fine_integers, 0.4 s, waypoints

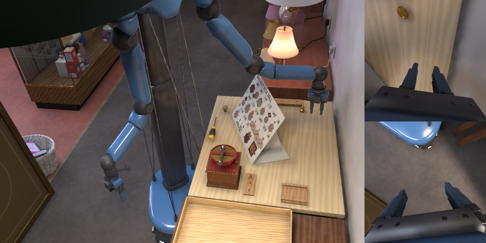R 132 -448 702, 0 0 -100, 98 22 0, 94. L 452 605 906, 4 1 -100, 83 56 4, 37. Base. Camera 1447 -711 2111, -70 37 -61, 53 84 -10
13183,-44834,70158,19595,24521,-31,9400,45197,60455,90598,14539,27470,487,3690,0,0,0

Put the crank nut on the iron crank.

13181,-44850,70150,19596,24523,-36,9400,31747,65777,87712,15154,27514,76,3690,-1,14,2
